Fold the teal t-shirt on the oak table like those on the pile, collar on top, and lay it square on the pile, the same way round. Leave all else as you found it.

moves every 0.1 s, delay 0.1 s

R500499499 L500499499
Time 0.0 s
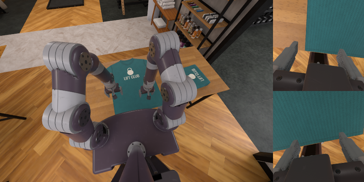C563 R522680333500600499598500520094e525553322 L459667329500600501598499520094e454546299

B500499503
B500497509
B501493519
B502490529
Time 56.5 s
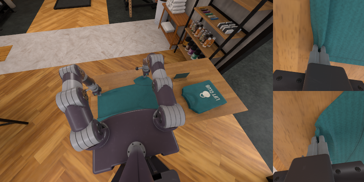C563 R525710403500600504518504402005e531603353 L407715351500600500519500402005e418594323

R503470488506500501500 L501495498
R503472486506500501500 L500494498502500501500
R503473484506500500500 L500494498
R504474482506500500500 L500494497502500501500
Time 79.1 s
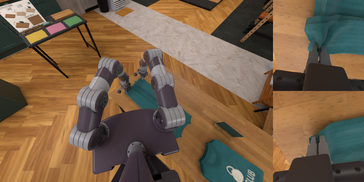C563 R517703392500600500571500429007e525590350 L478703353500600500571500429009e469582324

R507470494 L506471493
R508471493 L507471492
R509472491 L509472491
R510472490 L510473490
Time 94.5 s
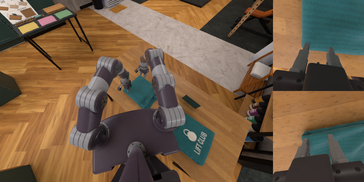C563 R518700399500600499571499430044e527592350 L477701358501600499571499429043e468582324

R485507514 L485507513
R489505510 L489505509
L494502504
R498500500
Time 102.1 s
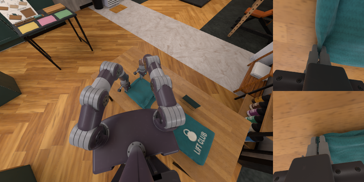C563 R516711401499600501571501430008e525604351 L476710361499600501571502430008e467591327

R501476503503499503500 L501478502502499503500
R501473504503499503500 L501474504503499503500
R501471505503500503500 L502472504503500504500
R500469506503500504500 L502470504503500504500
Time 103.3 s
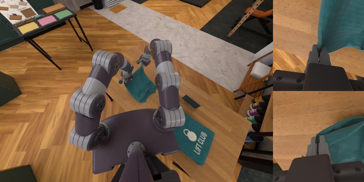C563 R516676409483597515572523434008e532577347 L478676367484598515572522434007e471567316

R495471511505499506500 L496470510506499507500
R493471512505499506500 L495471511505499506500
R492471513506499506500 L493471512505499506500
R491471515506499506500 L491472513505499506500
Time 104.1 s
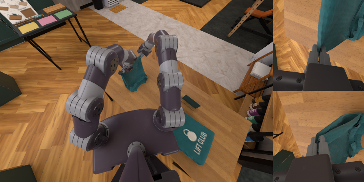C563 R511652422466590528568544441008e535569343 L474652378466590528568544441007e471558310

R491479513505499504500 L491478512504499505500
R491483511504499504500 L492482510504499504500
R492484509503500504500 L493485509504499503500
R494486507503500503500 L494488507503499503500
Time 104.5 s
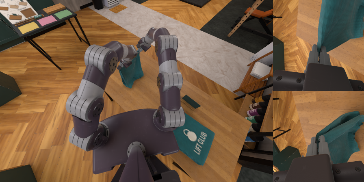C563 R507644428460586533566551445007e535569344 L470644384460585533565552445007e470557310

R495490505502500502500 L496490504
R497495502 L498494501501500501500
hold
L499499499
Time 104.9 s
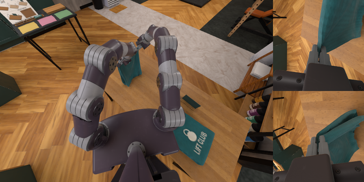C563 R505640430458584535564555446007e535570344 L469640387457584535564555447007e470557310

R500498498501500500500
hold
L499499498
R499499499
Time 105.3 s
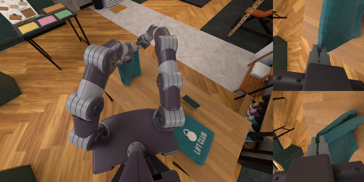C563 R505640430458584535564555446007e535570344 L469640387457583535564555447007e470557310

hold
L499499498
hold
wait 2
L499499498
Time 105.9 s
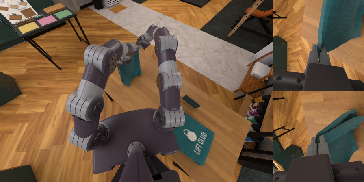C563 R505640431458584535564555446007e535570344 L469640387457583535564555447007e470557310

R499497498 L499497498
R499491498e500495501 L499491498e500493501
R499483498e500487502 L499484498e500485502
R500476498e500481502 L499477498e500480501
R500472498e500479501 L499472498e500478500
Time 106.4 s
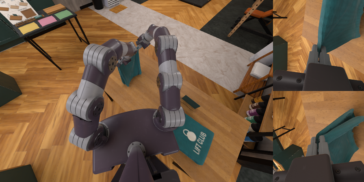C563 R505639430458584535564555446007e535570344 L469639386457583535564555447007e470557310

R499474498e500480501 L499474498e500479501
R499476499e500481502 L499476498e500480501
R499479499e500482502 L499479499e501481502
R500477499e500481502 L499477499e500480502
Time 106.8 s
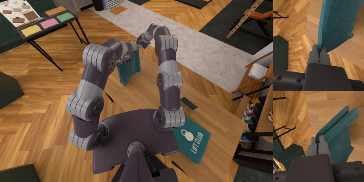C563 R505638431458584535564555446007e535569344 L468638387457583535564555447007e470556310

R499478498e500481501 L499479498e501480502
R499479498e500481502 L499478498e500481502
R499477498e500481502 L499478498e501480502
R500477498e500481501 L499478499e500480502
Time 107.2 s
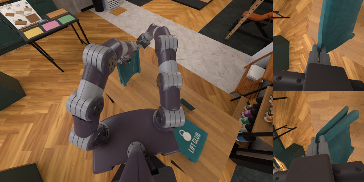C563 R505638431458584535564555446007e535569344 L468638386457583535564555447007e470556309

R500481498e500483502 L499482498e501483502
R499488498e500488503 L499488498e501488503
hold
hold
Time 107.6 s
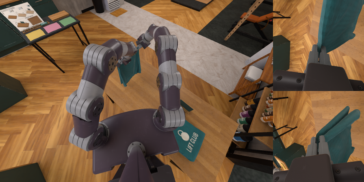C563 R505639431458584535564555446007e535569344 L468639387457583535564555447007e470557310

hold
hold
hold
hold
hold
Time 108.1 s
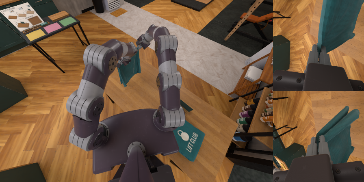C563 R505640430458584535564555446007e535570344 L468640386457583535564555447007e470557310

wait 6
B496498500
B489496500
B481494500
L502496495 B474491500
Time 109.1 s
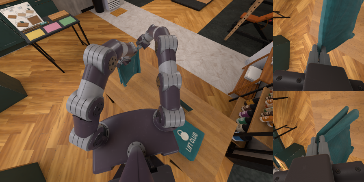C563 R505640430458584535564555446007e535569342 L469640386457584535564555447007e471557308

B468488501
B461485501
B455484501
B449482501
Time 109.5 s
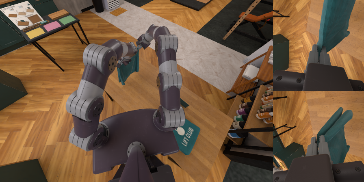C563 R505639430458584536564555446007e535569343 L469639386457583535564555447007e471556309

B445480501
B441478501
B437477501
B434477501
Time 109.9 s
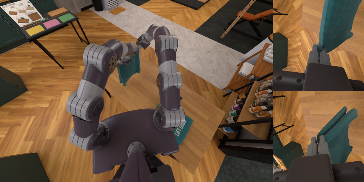C563 R505640430458584535564555446007e535569343 L469640386457583535564555447007e471556309

B432476501
B432475501
R499499499 B431474501
B431475501
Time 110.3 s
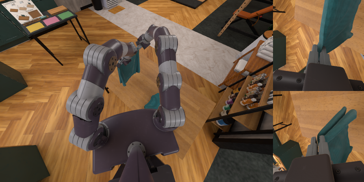C563 R505639430458584535564555446007e535569344 L469639386457583535564555447007e470557310

B432476501
L499499498 B434476500
B437477500
B441479501
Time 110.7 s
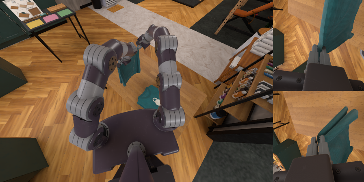C563 R505640431458584535564555446007e534570344 L468640387457583535564555447007e470557310

B445480501
B449481501
B455484501
B462486501
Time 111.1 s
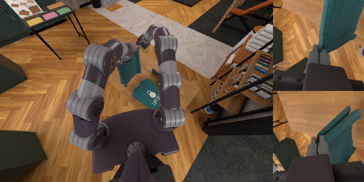C563 R505640431458583535564555446007e534570345 L468640387457583535564555447007e470557311

B469488500
B475491500
B482494500
B489496500
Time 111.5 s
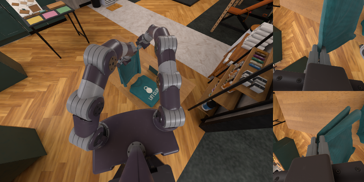C563 R505640431458583536564555446007e534570345 L468639387457583535564555447007e469557311

hold
hold
hold
hold
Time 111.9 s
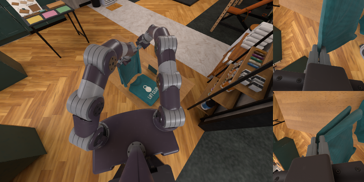C563 R505640431458584535564555446007e534570345 L468640387457583535564555447007e470557311

hold
hold
hold
hold
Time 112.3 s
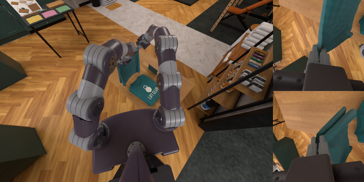C563 R505640430458584535564555446007e535569344 L469640386457583535564555447007e470557310

hold
hold
hold
hold
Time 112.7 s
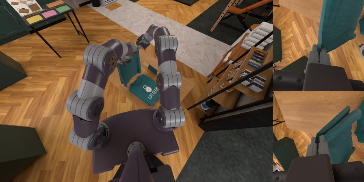C563 R505640431458584535564555446007e535570344 L469640387457583535564555447007e470557310

hold
hold
hold
hold
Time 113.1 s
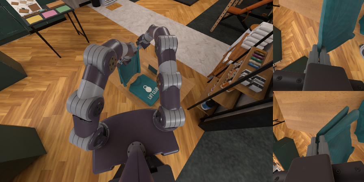C563 R505640430458584535564555446007e534570344 L469640387457583535564555447007e470557310

hold
hold
hold
hold
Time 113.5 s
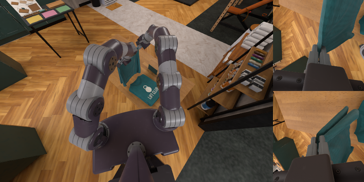C563 R505640430458584535564555446007e535570344 L469640387457583535564555447007e470557310

hold
hold
hold
hold
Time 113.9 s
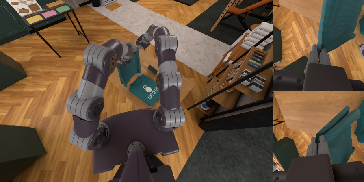C563 R505640430458584535564555446007e535570344 L469640387457583535564555447007e470557310

hold
hold
hold
hold
R502500499501501501500 L500500500501501500500
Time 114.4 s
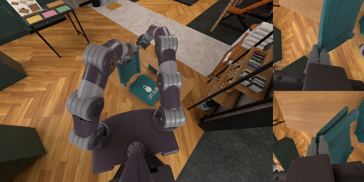C563 R505640430458584535564555446007e535570344 L469640387457583535564555447007e470557310

R505502500 L502502502501502500500
R507503502 L504504503
R507505503 L505506503
R507507503 L506508503
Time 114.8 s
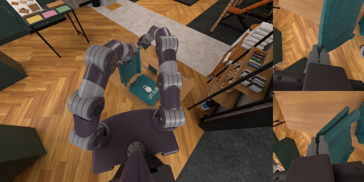C563 R507641432458583536563556446007e536570344 L470641388458583536563556446007e471558311

R508509502 L507509502
R508511501500501500500 L508511500
R509513498 L509512499
R510514495500500499500 L509514495500500499500
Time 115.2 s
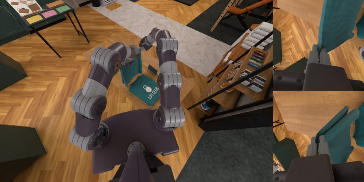C563 R511646433458583536563556446007e537574346 L473646389458583536563556446007e473562313

R510514492499500498500 L510515492499500499500
R511514489 L511515489499500499500
R512515487499500498500 L512515487499500498500
R513515486499500498500 L513515486499500498500
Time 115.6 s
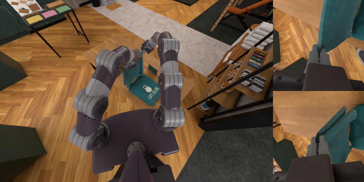C563 R516653430459584535564554445007e539574346 L478653386459584535564554445007e476565313

R514514487499500498500 L513515487498500498500
R514514486499500498500 L513515487498500498500
R514515486498500498500 L514514486499501498500
R514514486498500498500 L513514486499500498500
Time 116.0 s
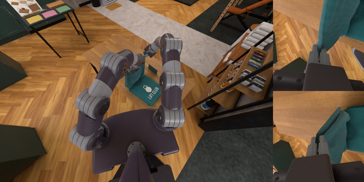C563 R522659425462586533565551444007e542573346 L484659381461586533565551444007e479567313

R514513486499500498500 L514514486499500498500
R513513486499500498500 L514514486498500498500
R513514487498500498500 L513514486498500498500
R513514488498500498500 L512514487499500498500
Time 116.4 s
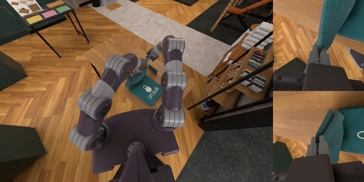C563 R528666419464588531567548443007e544573345 L490666376463588531566548443007e483570312

R512513488 L512513488499500498500
R511512488499500498500 L511512489499500498500
R510510489 L510511490499500498500
R509509490499500498500 L508509491
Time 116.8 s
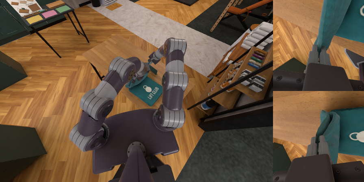C563 R533672415466589529568545442007e547574345 L495672371466589530568545442007e486572312

R508508491 L507508491499500499500
R506506493499500499500 L506507492499500499500
R505505494 L505506493499500499500
R505504494499501499500 L504505494499500499500
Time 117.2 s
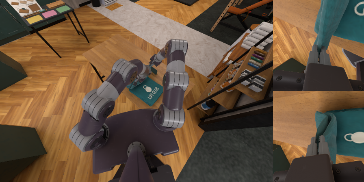C563 R536675412467590528568543441007e549575345 L499675368467590528568544441007e488575311

R504503495 L503504495
R501501496500500499500 L502501497500500499500
L500499498
R499499499 L499499498
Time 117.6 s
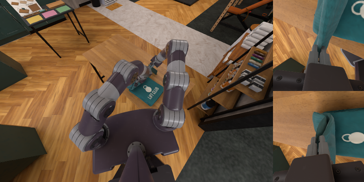C563 R538677411468591528569542441007e549576345 L500677367468591528569543441007e489576311

hold
hold
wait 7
R500499498
R502500496 L501500496
